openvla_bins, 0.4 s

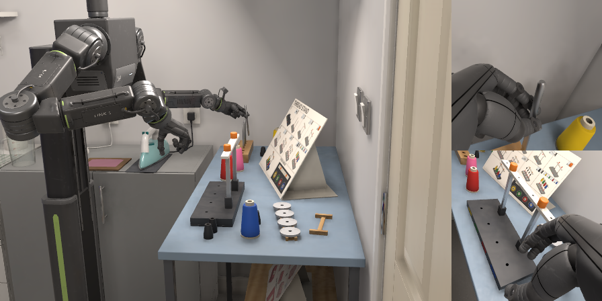R -148 -1 1415, -15 84 52, 85 -16 51, 40, tips 12 13 105, 20 65 106, 5 66 105, -8 34 55, -18 33 50. L 90 -154 2304, 81 58 -6, -24 25 -94, 2, tips 13 -32 104, 20 -46 106, 5 -47 105, -8 -33 50, -18 -32 45. Base. Camera 1449, -3 -97 -25

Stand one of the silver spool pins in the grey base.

128 128 128 128 128 128 127 128 128 128 128 128 128 128 128 128 128 128 128 128 128 128 146 118 59 131 150 136 0 128 128 128 128 128 128 128 128 128 128 128 128 128 128 128 128 128 128
